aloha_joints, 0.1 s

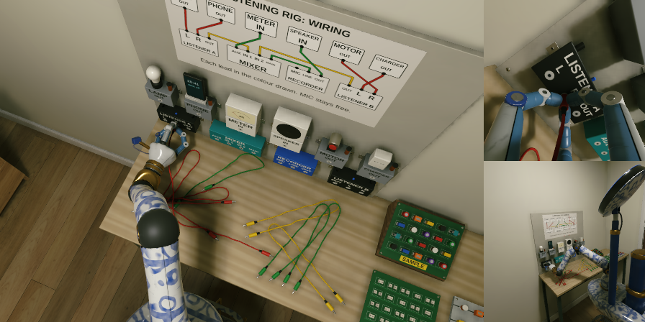R joints -26 52 18 100 38 -71 32, 678 308 108, 100 2 -6, 5 -87 49, 7, tips 0 -12 132, 11 6 132, -8 5 130. Torso joints 461. Base. Camera 199 -103 1282, 35 13 -93, 38 -92 1
[-0.453, 0.911, 0.312, 1.739, 0.667, -1.236, 0.553, 0.05, 0.000, -0.012, 0.132, 0.011, 0.006, 0.132, -0.008, 0.005, 0.130, 0.461, 0.000, 0.000, 0.000]

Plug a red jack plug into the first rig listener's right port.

[-0.452, 0.909, 0.312, 1.742, 0.668, -1.236, 0.554, 0.06, 0.000, -0.014, 0.132, 0.012, 0.007, 0.132, -0.009, 0.006, 0.130, 0.461, 0.000, 0.000, 0.000]
